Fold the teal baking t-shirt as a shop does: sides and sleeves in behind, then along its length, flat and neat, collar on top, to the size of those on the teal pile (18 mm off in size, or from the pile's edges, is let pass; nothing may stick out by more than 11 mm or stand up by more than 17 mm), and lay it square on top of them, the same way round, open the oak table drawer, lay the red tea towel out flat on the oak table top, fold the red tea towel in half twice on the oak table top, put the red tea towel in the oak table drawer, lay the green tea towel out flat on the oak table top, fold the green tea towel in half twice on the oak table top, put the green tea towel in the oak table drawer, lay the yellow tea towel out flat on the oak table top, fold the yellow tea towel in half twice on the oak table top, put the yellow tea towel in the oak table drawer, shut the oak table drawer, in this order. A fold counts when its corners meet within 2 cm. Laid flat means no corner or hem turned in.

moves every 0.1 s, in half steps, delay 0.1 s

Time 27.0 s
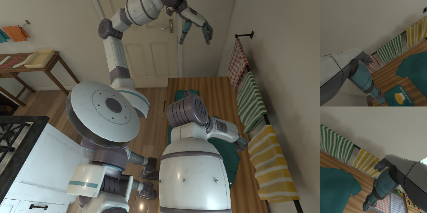C554 R535642307501600500599500485119t521486652i530630654m506630655e494606197 L531623441499600501401499514119t521514652i530370654m506370654e408616482

hold
B497502500
B489507502
B479513503
B468519504
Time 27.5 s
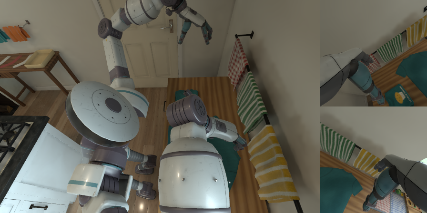C554 R534643308500600501599500486119t521486652i530630654m506630655e493606198 L529623443499600501401499514119t521514652i530370654m506370654e407616483

B459525506
B452529507
B447532507
B445533508
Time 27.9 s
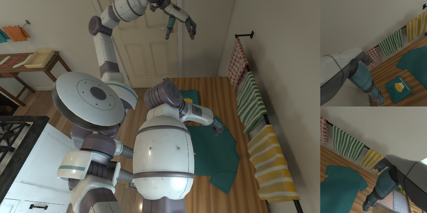C554 R516642325500600501599500487119t521486652i530630654m506630655e480606212 L509623460499600501401499512119t521514652i530370654m506370654e389616496

B445533508
B447532507
B451529507
B458525506
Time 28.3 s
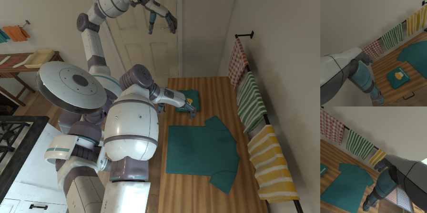C554 R494642345501600500599499490119t521486652i530630654m506630655e461606231 L484623479499600500401499510119t521514652i530370654m506370654e364616513

B466521505
B475515503
B486509502
hold
